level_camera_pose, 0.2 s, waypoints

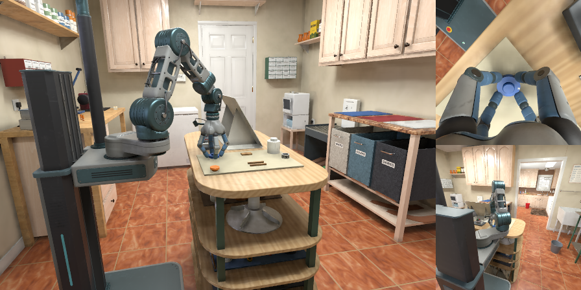R -27 331 1145, 0 100 0, 97 0 24, 43, tips 0 -30 157, 31 0 157, 0 32 157, -31 0 157. Base. Camera 356, -1 25 97, 100 2 0
R493583536500600500597500524043t500500500i500500500m500500500r500500500 B500500500

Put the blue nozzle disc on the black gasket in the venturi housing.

R493581536500600500597500524028t500507498i489500496m500488496r511500496
